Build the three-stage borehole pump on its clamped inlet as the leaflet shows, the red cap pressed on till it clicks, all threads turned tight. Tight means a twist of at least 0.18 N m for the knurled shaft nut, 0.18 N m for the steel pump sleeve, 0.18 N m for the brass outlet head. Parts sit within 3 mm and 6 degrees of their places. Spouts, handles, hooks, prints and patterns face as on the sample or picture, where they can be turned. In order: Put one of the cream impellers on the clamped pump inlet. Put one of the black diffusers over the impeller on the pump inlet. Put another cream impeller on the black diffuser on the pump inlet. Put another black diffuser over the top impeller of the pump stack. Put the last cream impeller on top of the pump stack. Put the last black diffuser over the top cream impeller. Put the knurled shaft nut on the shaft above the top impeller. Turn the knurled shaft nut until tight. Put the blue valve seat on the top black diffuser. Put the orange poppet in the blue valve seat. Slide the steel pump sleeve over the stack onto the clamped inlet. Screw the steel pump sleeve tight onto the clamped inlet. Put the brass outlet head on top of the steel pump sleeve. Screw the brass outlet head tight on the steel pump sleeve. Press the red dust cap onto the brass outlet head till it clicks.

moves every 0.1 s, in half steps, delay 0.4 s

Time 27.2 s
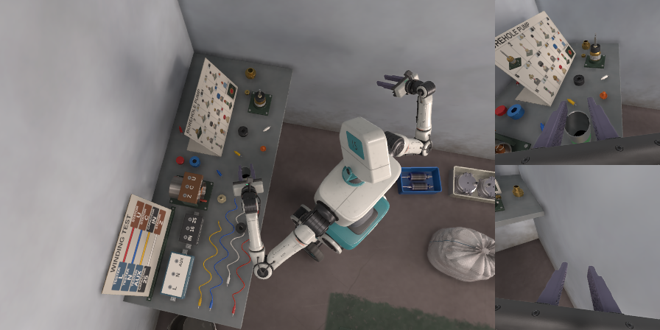C574 R649940486452568555576500565041e692952402 L479934370489560579599500514042e501937258

L499568465498494499500
L495584493497494498500
L492590509
L494578515498496499500
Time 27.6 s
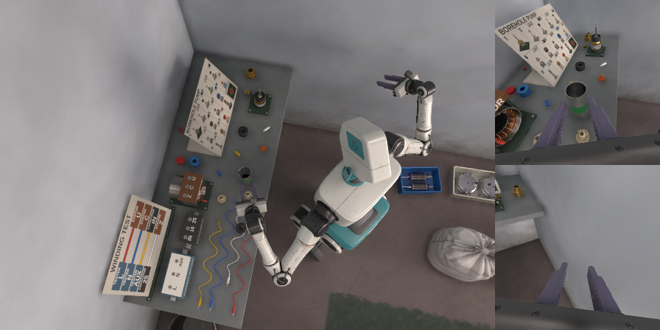C574 R649940486452568555576500565041e692952402 L481938349486560579598500517042e521949251

L497556512
L499532506
hold
hold
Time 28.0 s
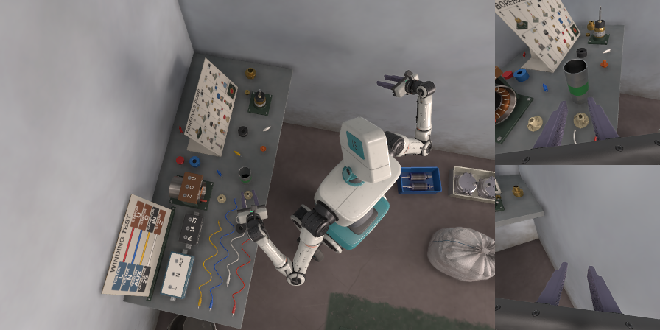C574 R649940486452568555576500565041e692952402 L480955346484561577598500521042e536957252

hold
L500500500
hold
hold
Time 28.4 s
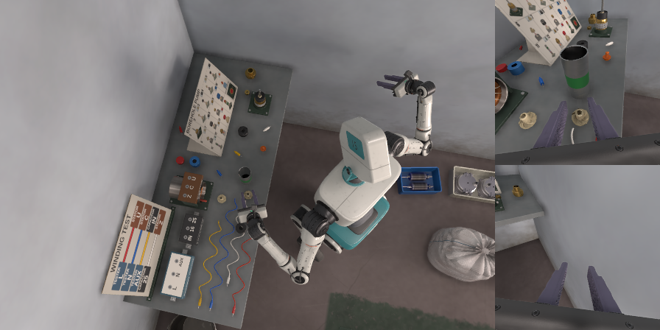C574 R649940486452568555576500565041e692952402 L480963348483561577598500522042e541959253

hold
L501506503
L500516507
L498526511500498500500
L497532512
L497534510
L497530505
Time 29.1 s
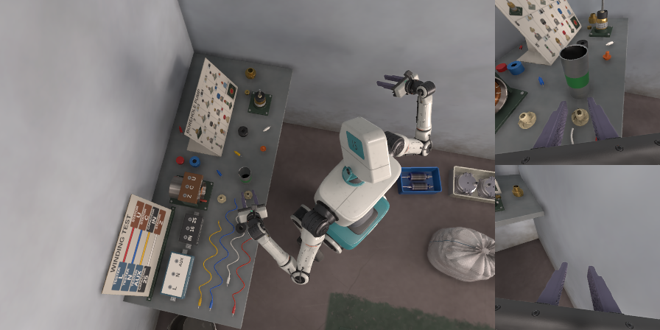C574 R649940486452568555576500565041e692952402 L480964348483562577598500522042e541959253

L499520502
L500512500
L501506498
hold
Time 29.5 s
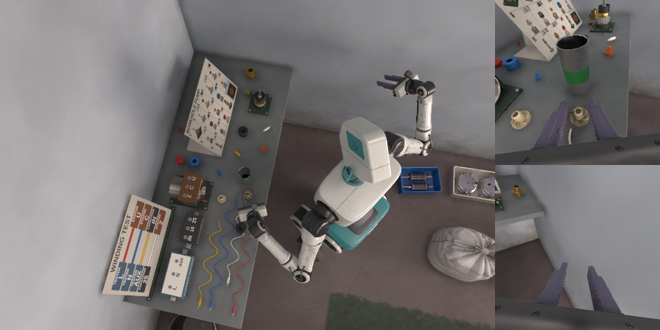C574 R649940486452568555576500565041e692952402 L479971351482562577597500523042e543960255

L500500500
hold
L500500500500500500472
hold
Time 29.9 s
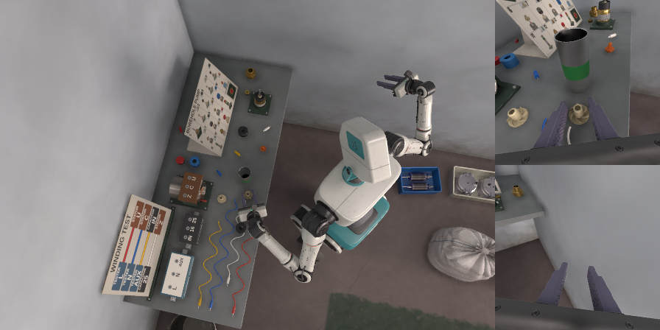C574 R649940486452568555576500565041e692952402 L479973350482562577597500523042e545961255

L500500500
hold
hold
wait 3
L500490500499500502495
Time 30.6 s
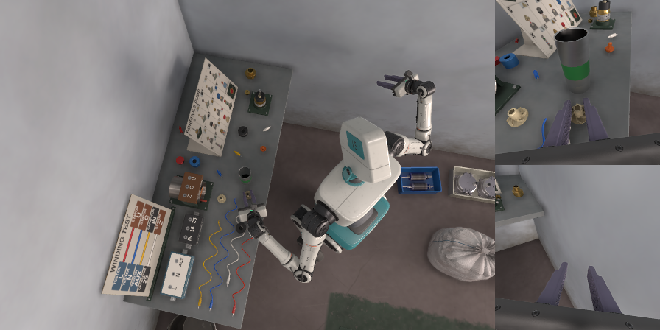C574 R649940486452568555576500565041e692952402 L479974350482562577597500523018e545961255

L500476500
L500454500500500500500
L500434500
L500414500
L499400502
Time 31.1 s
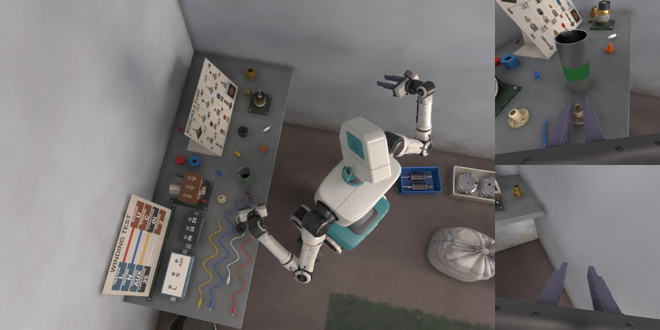C574 R649940486452568555576500565041e692952402 L479972350482562577597500523017e545961255

L499394502
L499394502
L494400503504500498500
L482412511506500497500
